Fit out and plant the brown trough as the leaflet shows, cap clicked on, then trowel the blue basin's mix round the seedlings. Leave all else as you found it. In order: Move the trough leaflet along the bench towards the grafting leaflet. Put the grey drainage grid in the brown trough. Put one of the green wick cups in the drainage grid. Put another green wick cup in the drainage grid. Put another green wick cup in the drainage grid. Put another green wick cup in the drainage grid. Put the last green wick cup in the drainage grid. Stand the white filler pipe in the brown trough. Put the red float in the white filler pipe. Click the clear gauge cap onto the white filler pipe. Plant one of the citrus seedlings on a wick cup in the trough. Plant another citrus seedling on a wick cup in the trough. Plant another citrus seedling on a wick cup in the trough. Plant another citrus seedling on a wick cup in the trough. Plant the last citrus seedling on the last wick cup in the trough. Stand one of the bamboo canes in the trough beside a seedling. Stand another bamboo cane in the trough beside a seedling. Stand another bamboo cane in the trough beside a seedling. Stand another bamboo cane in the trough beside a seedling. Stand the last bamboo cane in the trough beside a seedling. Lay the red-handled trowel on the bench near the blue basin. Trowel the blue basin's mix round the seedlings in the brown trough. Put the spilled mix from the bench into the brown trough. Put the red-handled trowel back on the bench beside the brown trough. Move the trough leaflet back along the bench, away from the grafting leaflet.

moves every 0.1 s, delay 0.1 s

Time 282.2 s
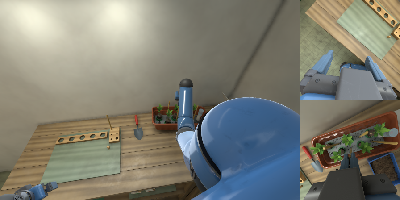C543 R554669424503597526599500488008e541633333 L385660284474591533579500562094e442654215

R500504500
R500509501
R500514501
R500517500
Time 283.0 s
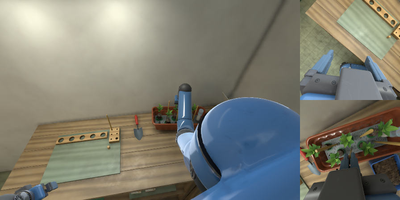C543 R554679424503597525599500488008e540634331 L385660284474591533579500562094e442654215

hold
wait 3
R501499499
hold
hold
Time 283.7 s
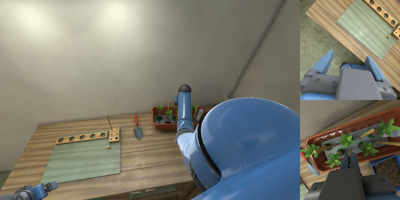C543 R554680424503597526599500488008e540634331 L385660284474591533579500562094e442654215

hold
R500499500500500500516
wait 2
R500500500
hold
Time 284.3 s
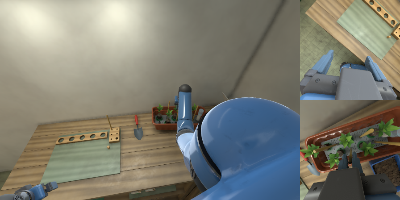C543 R554680424503597526599500488023e540634331 L385660284474591533579500562094e442654215

hold
R499492498
R499477494
R493470491500499500500
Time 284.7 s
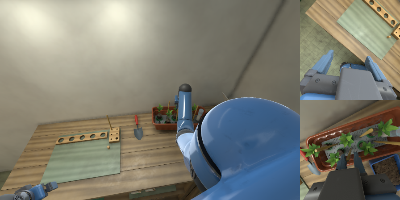C543 R554677424503597526599500488024e540634331 L385660284474591533579500562094e441654214

R482472489500497500500
R469479490501494500500
R457488491502492500500
R451494492502492500504
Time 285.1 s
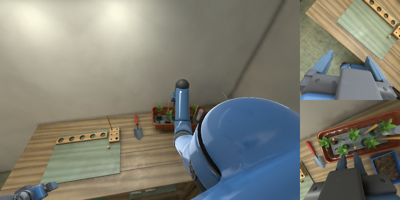C543 R544666420501596527600500495024e537636329 L385660284474591533579500562094e441654215

R449497492502492500500
R449497493502491500500
R449498492502491500500
R449498492502491501500
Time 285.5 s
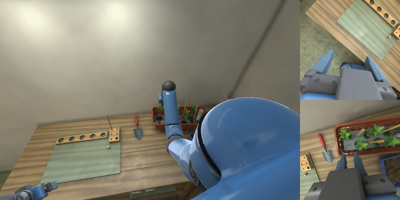C543 R521665416498595531600499508028e529639325 L385660284474591533579500562094e442654215

R450499492502491501500
R449500492502491501500
R449500493502491501500
R449500493502491500500
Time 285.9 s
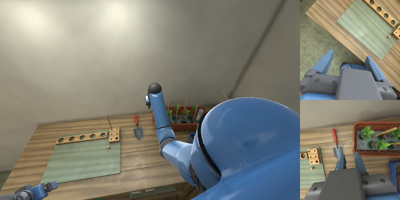C543 R498664413493594533598500522028e521640322 L385660284474591533579500562094e442654215

R449501492502491501500
R449502492502491501500
R449502492502491501500
R449502492502491501500
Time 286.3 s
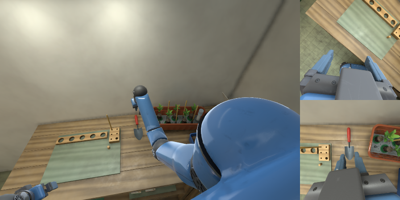C543 R475665410488593535594499535028e513639321 L385660284474591533579500562094e442654215

R449503492502491502500
R449504491502491502500
R450504492502491501500
R449504492502491501500
